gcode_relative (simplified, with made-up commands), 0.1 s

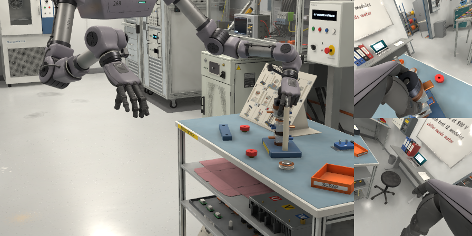R 503 -367 314, 0 0 -100, 100 0 0, 96, tips 15 -12 123, 26 105 124, 5 106 125, -16 106 122, -40 102 103. L 493 409 164, -18 -17 -97, -72 70 0, 46, tips 14 -17 124, 23 -78 126, 5 -78 126, -12 -41 57, -27 -38 52. Base. Camera 1616 -1283 657, -69 68 -25, 71 71 -1

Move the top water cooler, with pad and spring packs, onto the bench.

T2 G91 G1 X-12.8 Y-12.8 Z1.8 A0.0 B0.0 C0.0 S31.2
